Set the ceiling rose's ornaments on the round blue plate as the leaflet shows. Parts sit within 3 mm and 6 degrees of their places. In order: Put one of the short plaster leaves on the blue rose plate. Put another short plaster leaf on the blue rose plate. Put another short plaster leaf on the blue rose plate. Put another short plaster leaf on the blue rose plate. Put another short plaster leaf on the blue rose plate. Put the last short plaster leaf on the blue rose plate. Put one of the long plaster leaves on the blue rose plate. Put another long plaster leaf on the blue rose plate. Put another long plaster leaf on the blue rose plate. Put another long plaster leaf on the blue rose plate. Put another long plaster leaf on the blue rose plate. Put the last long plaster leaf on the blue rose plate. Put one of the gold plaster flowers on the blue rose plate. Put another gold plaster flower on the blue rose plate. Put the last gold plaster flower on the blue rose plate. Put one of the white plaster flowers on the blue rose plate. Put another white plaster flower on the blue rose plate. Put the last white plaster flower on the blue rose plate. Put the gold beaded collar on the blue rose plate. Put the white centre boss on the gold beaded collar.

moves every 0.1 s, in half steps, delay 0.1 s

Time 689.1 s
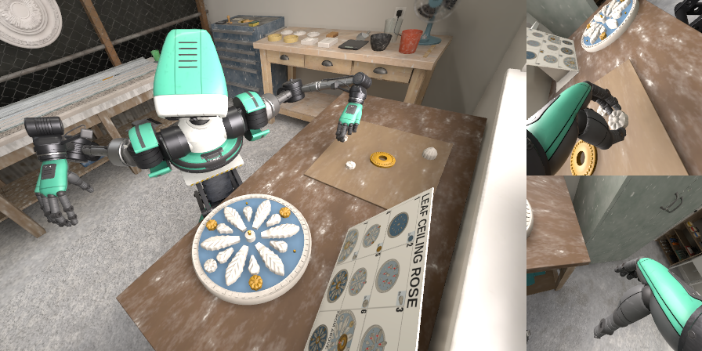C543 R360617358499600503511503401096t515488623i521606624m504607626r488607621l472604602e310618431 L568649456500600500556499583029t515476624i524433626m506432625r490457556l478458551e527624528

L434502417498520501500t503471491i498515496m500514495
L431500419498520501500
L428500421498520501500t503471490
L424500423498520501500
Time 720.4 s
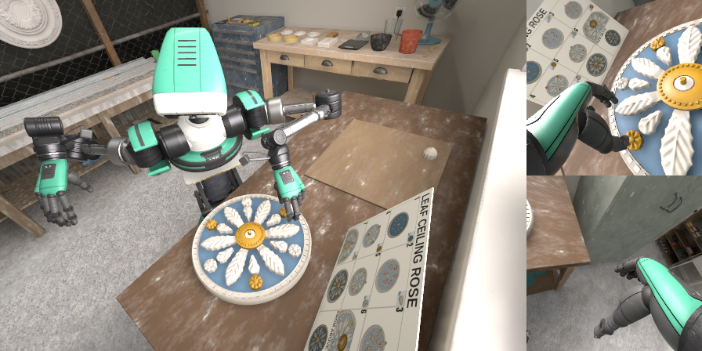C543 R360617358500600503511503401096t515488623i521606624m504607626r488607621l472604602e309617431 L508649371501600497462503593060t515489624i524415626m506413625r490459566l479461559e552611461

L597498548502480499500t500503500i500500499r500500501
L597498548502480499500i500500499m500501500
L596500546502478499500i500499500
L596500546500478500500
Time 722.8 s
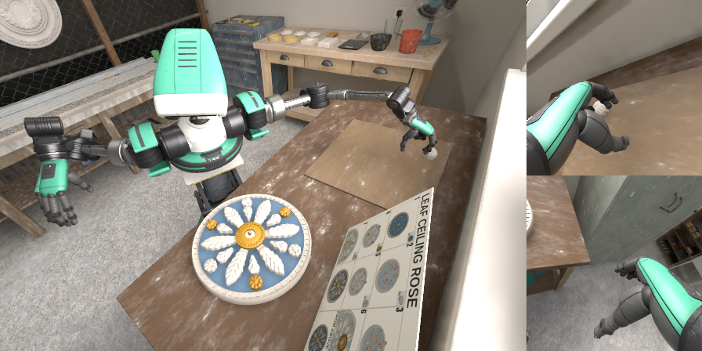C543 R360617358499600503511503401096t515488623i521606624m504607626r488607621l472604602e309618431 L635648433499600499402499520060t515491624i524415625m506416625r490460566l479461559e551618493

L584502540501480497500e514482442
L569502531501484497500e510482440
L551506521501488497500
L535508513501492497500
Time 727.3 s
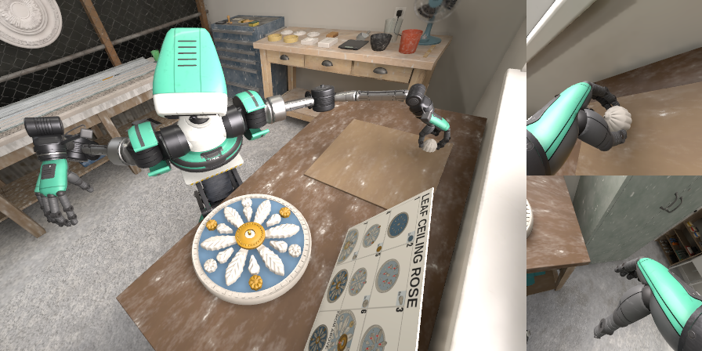C543 R360617358499600503511503401096t515488623i521606624m504607626r488607621l472604602e309617431 L646650437501600500403501523039t515480624i524426625m506425625r490458556l478459551e552617488

L403498452499512503500
L400500452499512503500
L400502452501512502500
L401500453501512502500
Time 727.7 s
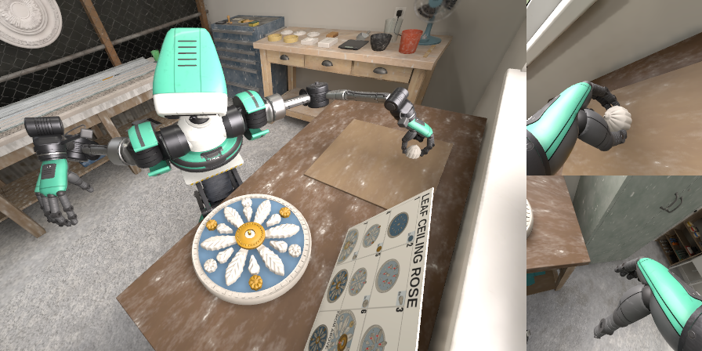C543 R360617358499600503511503401096t515488623i521606624m504607626r488607621l472604602e309617431 L623649426502600499405502531039t515480624i524426625m506425625r490457556l478458551e548619501

L401500453499512503500
L401502453499512503500
L400502452499512503500
L400500452501512504500
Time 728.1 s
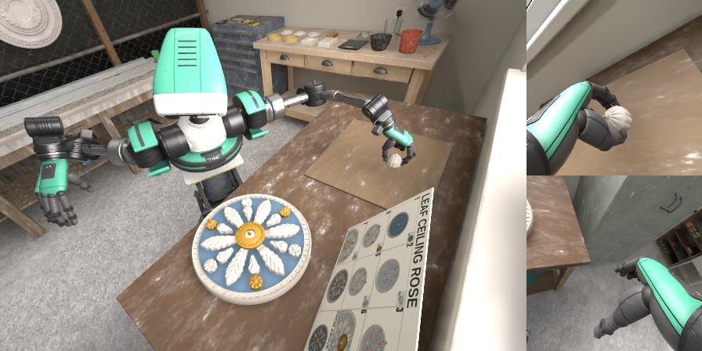C543 R360617358499600503511503401096t515488623i521606624m504607626r488607621l472604602e309617431 L602649416502600499408502539039t515480624i524426625m506425625r490457556l478458551e547619503

L402500451502512503500
L402502451501512502500
L400502452498510501500
L401500453499510503500
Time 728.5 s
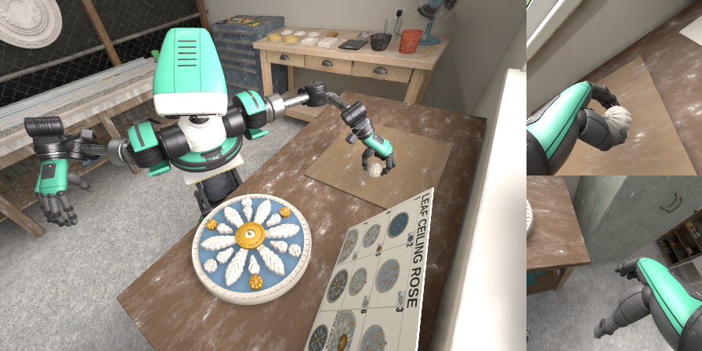C543 R360617358499600503511503401096t515488623i521606624m504607626r488607621l472604602e309617431 L581649405501600500412501547039t515480624i524426625m506425625r490457556l478458551e548619500

L403500452501512502500
Re502500499 L402500451501512502500e515492454
L400500452501512502500e516486448
L403496452500512500500e514482442
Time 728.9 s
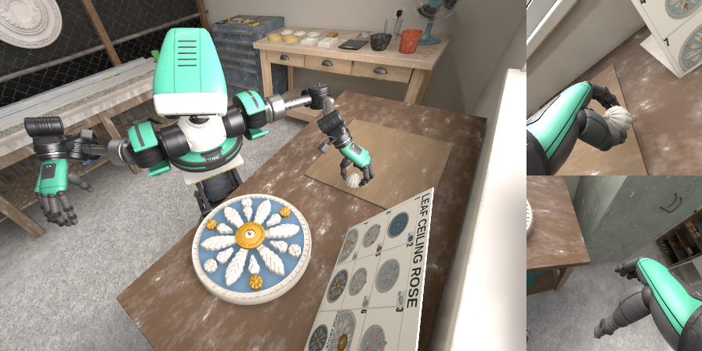C543 R360617358499600503511503401096t515488623i521606624m504607626r488607621l472604602e309618431 L559650395501600500416501554039t515480624i524426625m506425625r490457556l478458551e551617490

L401500453500512500500
L401500453498512501500
L403500452499512503500
L404500454501510502500
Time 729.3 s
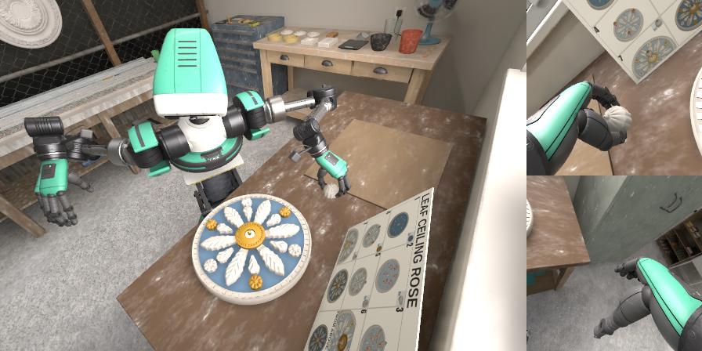C543 R360617358499600503511503401096t515488623i521606624m504607626r488607621l472604602e309618431 L538650384501600499421501561039t515480624i524426625m506425625r490457556l478458551e554614475

L403498452500510500500
L401498453500512500500e488484407
L401500453501512502500e482480409
L401500453499512503500e475484409
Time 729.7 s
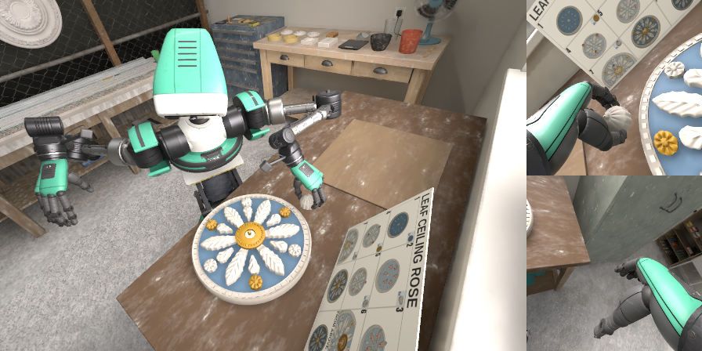C543 R360617358499600503511503401096t515488623i521606624m504607626r488607621l472604602e309618431 L520649375501600500425501567039t515480624i524426625m506425625r490457556l478458551e552612460

L403500452498512501500e467486409
L401500453498512501500e461490410
L404498454500512500500e454488413
L405498455500510500500e450492418
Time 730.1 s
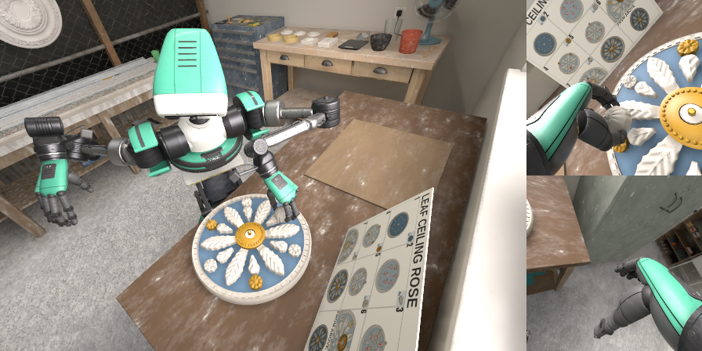C543 R360617358499600503511503401096t515488623i521606624m504607626r488607621l472604602e309618431 L499650365500600500431500573039t515480624i524426625m506425625r490457556l478458551e546608440

L414500462498510501500e448492429
L430502468498508501500
L449500474498506501500i499513498m499515495
L464504483498504501500
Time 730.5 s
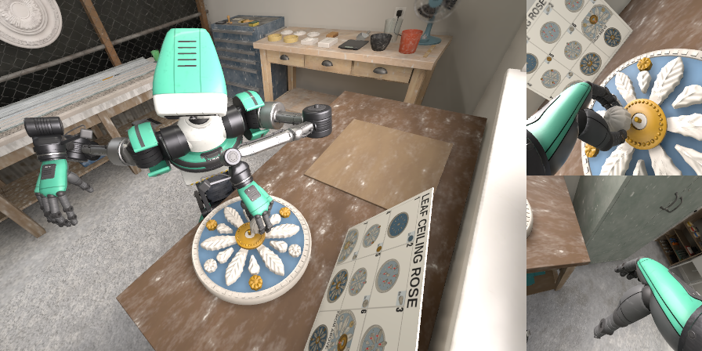C543 R360617358499600503511503401096t515488623i521606624m504607626r488607621l472604602e309617431 L479650355501600500437500578039t515480624i524426625m506425625r490457556l478458551e533607422

L479504490
L491502497500502500500
hold
hold
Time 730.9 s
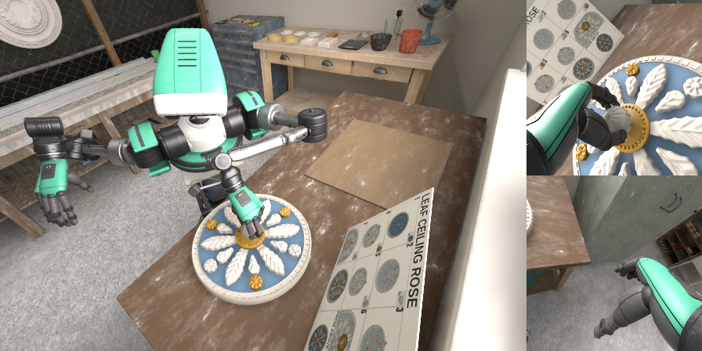C543 R360617358499600503511503401096t515488623i521606624m504607626r488607621l472604602e309618431 L475651353500600500438500579039t515480624i524426625m506425625r490457556l478458551e531607420

hold
L499500506501496494500
L497500509503492491500
L497500507
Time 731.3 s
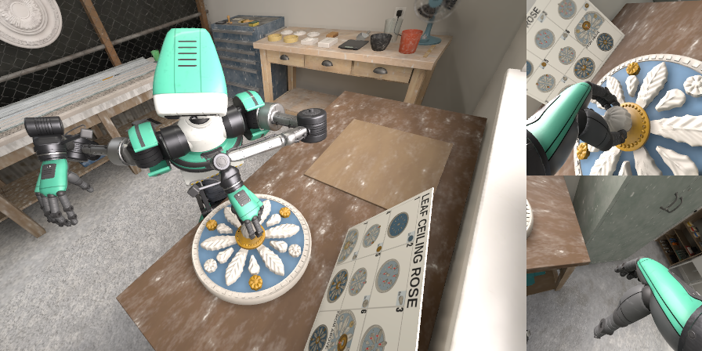C543 R360617358499600503511503401096t515488623i521606624m504607626r488607621l472604602e309618431 L475651354503600501437501578039t515480624i524426625m506425625r490457556l478458551e531607420

L498502504
L501508502
L500514500
L500518500
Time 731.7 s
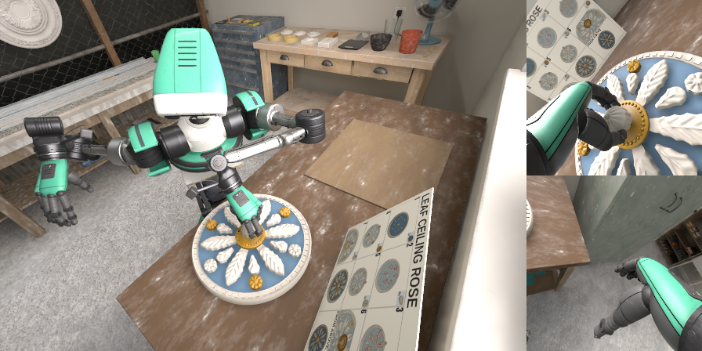C543 R360617358499600503511503401096t515488623i521606624m504607626r488607621l472604602e309618431 L475652355504600501436502577039t515480624i524426625m506425625r490457556l478458551e529607418

L501518502
L501508502
L501502502499500498500
hold
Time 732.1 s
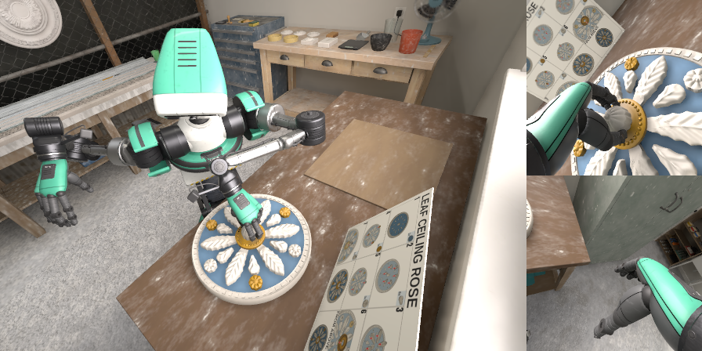C543 R360617358499600503511503401096t515488623i521606624m504607626r488607621l472604602e309618431 L475655355504600502436502577039t516480624i524426625m506425625r490457556l478458551e530608418

hold
Lt501479495i499510498m500511497
Lt500493499i500503500m500504499
Lt500501500i500499500m500499500
Lt500501500i500499500m500499500
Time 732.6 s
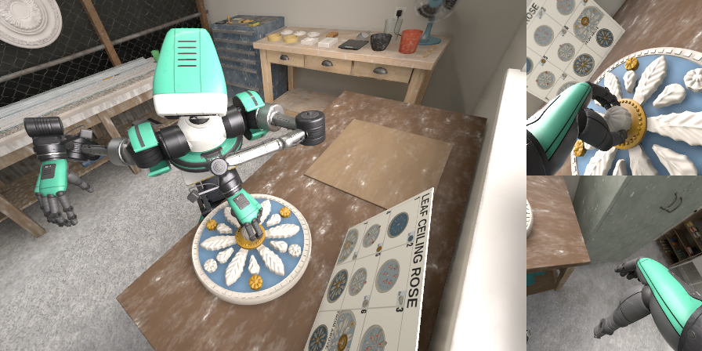C543 R360617358499600503511503401096t515488623i521606624m504607626r488607621l472604602e309618431 L475655355505600501436502577041t516481624i525425626m506425625r490457556l478458551e530608418

Lt500501500i500498500m500498500
Lt500502500i500498500m500498500
Lt499506500i499495500m500495500r500501501l500501501
Lt499508500i499493500m500494500r500501502l501503503
Lt499506500r500502506l500501504
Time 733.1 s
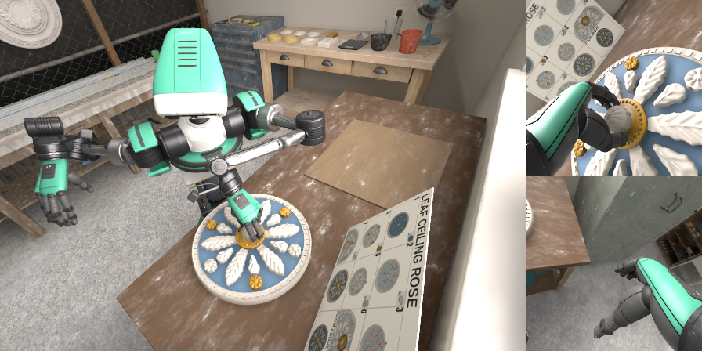C543 R360617358499600503511503401096t515488623i521606624m504607626r488607621l472604602e309618431 L475655355505600501436502577054t515488624i524419626m506419626r490458557l478460552e530608418

Lt500502500r500501504l500501503
L500496500r500501507l501500505
L500476500r500501505l501501504e496484501
L501452502r500501503l501500504e499474506
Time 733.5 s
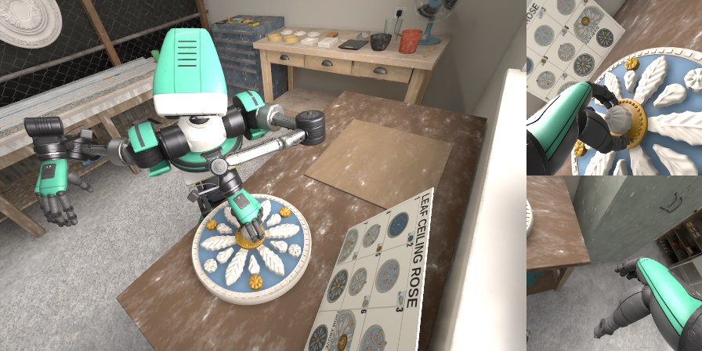C543 R360617358499600503511503401096t515488623i521606624m504607626r488607621l472604602e309618431 L475654355505600501436502577058t515490624i524416626m506417626r490459563l479461557e530608418

L514434510500504500500r500500502l500500502e513474520
L533430521501510502500t500503500i500498500m500497500r500500501e530478538
L560446535499518503500t500508500i500492500m500492500e555486567
L582468546499524503500t500514500i500487500m500487500
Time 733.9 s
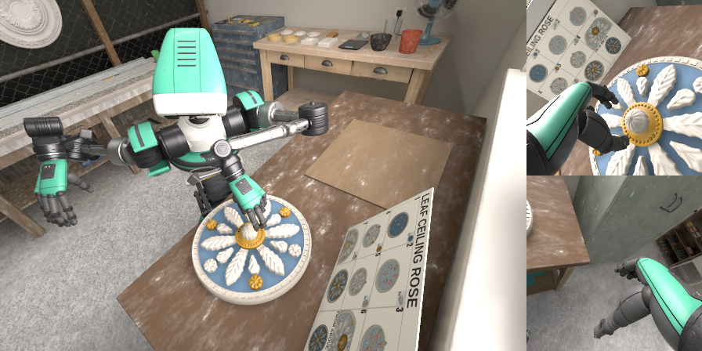C543 R360617358500600503511503401096t515488623i521606624m504607626r488607621l472604602e309617431 L480641358504600501440502580061t515491624i524415626m506415626r490460566l479461559e532603422

L593486556499526503500t500516499i500487500m500484499
L594494557499526503500t500515498i500489499m500485499
L593496556501526502500i500493499
L593492556501526502500i500494499m500496500
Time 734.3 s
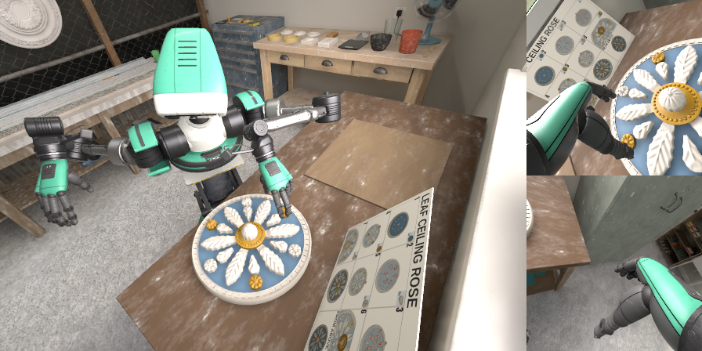C543 R360617358500600503511503401096t515488623i521606624m504607626r488607621l472604602e309617431 L502638371503600500459502591096t515511623i524397625m506395625r490460566l479461559e550608452

L592478554501526502500t500501500e524520626
L588462552501526502500e510510611
L584456550499524503500e500510601
L579458546501522504500
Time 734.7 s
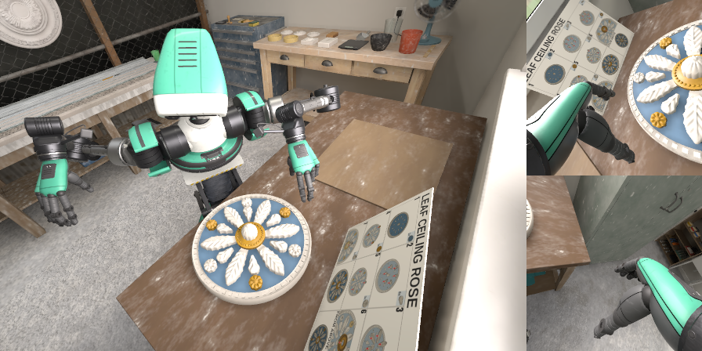C543 R360617358499600503511503401096t515488623i521606624m504607626r488607621l472604602e309618431 L518632381501600499475501597096t515512623i524396625m506394625r490460566l479461559e553611472

L565466539501518502500
L548476528501514502500
L526486514
L508496504502502499500
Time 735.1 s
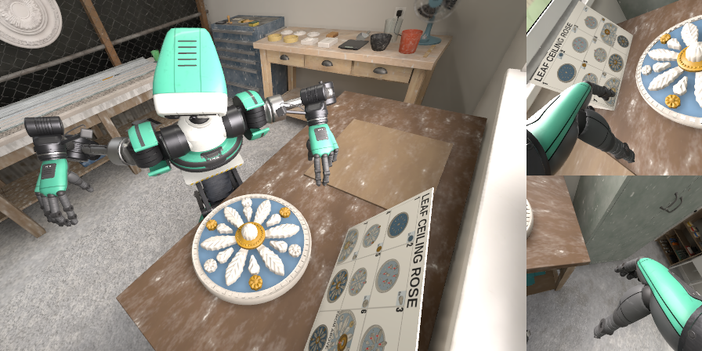C543 R360617358499600503511503401096t515488623i521606624m504607626r488607621l472604602e309617431 L531626389499600499487501599096t515512623i524396625m506394625r490460566l479461559e552613486

hold
hold
hold
hold
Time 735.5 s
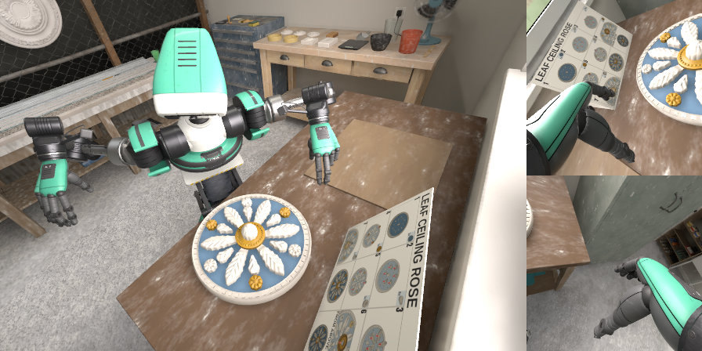C543 R360617358499600503511503401096t515488623i521606624m504607626r488607621l472604602e309617431 L531626389500600500487500599096t515512623i524396625m506394625r490460566l479461559e552613486

hold
hold
hold
hold
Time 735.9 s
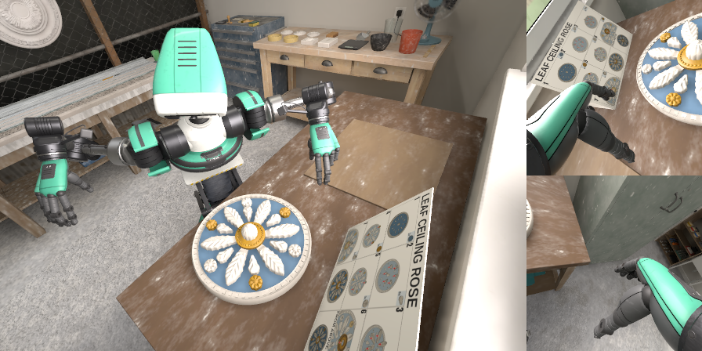C543 R360617358499600503511503401096t515488623i521606624m504607626r488607621l472604602e309617431 L531626389500600500487500599096t515512623i524396625m506394625r490460566l479461559e552613486

hold
hold
hold
hold
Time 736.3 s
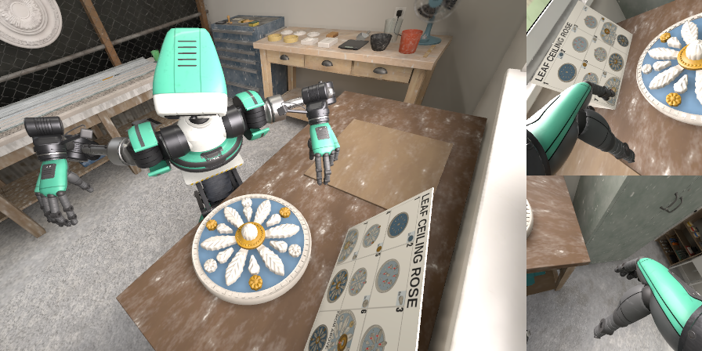C543 R360617358499600503511503401096t515488623i521606624m504607626r488607621l472604602e309617431 L531626389500600500487500599096t515512623i524396625m506394625r490460566l479461559e552613486

done
